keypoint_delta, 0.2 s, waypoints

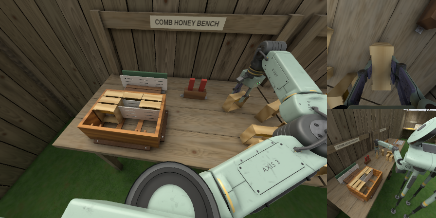R 425 420 462, 0 100 0, -33 0 94, 39. Base. Head 8 49. Camera 519, 0 75 66, 100 0 0

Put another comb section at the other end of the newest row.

R499466500498499504501499495 B500500500 E498500
